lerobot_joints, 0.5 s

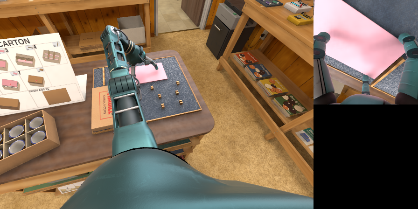R joints -4 66 40 -50 -103 -99, 669 -57 27, 1 -14 -99, -1 99 -14, 148, tips 0 -91 149, 75 43 150, -73 42 151. Torso joints 399. Base. Camera 99 -16 561, 54 -12 -83, -23 -97 0
{"j1.pos": -4.4, "j2.pos": 66.2, "j3.pos": 39.7, "j4.pos": -49.6, "j5.pos": -103.0, "j6.pos": -99.2, "grip.pos": 100, "thumb_x.pos": 0.0, "thumb_y.pos": -91.0, "thumb_z.pos": 149.0, "index_x.pos": 74.8, "index_y.pos": 43.2, "index_z.pos": 150.4, "middle_x.pos": -73.0, "middle_y.pos": 42.1, "middle_z.pos": 150.8, "t1.pos": 399.1, "forward.pos": 0.0, "left.pos": 0.0, "turn_left.pos": 0.0}

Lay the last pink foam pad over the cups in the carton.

{"j1.pos": -4.4, "j2.pos": 65.6, "j3.pos": 39.3, "j4.pos": -49.5, "j5.pos": -102.5, "j6.pos": -98.5, "grip.pos": 97, "thumb_x.pos": 0.0, "thumb_y.pos": -90.5, "thumb_z.pos": 148.7, "index_x.pos": 66.2, "index_y.pos": 38.4, "index_z.pos": 153.5, "middle_x.pos": -62.9, "middle_y.pos": 36.7, "middle_z.pos": 154.4, "t1.pos": 428.2, "forward.pos": 0.0, "left.pos": 0.0, "turn_left.pos": 0.0}
